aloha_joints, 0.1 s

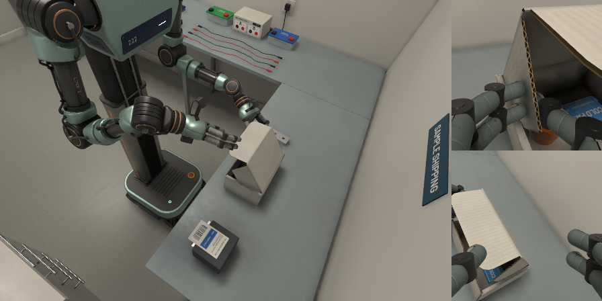R joints -1 14 133 44 -74 37, 502 -134 345, 65 58 -49, 76 -49 44, 76, tips 0 -47 145, 12 46 147, -12 46 146. L joints -11 -9 98 42 -31 34, 553 102 145, 85 -38 -36, -41 -91 0, 0, tips 0 8 146, 12 -9 146, -12 -7 146. Torso joints 881. Base. Camera 689 -538 882, -25 54 -81, 86 51 7
[-0.187, -0.150, 1.716, 0.737, -0.543, 0.589, 0.00, 0.000, 0.008, 0.146, 0.012, -0.009, 0.146, -0.012, -0.007, 0.146, -0.024, 0.239, 2.316, 0.776, -1.296, 0.641, 0.60, 0.000, -0.047, 0.145, 0.012, 0.046, 0.147, -0.012, 0.046, 0.146, 0.881, 0.000, 0.000, 0.000]

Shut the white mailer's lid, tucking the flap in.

[-0.183, -0.147, 1.710, 0.736, -0.555, 0.588, 0.00, 0.000, -0.005, 0.140, 0.012, 0.004, 0.141, -0.012, -0.002, 0.144, 0.244, 0.160, 2.068, 0.899, -1.537, 0.608, 0.61, 0.000, -0.047, 0.145, 0.012, 0.046, 0.146, -0.012, 0.046, 0.146, 0.881, 0.000, 0.000, 0.000]
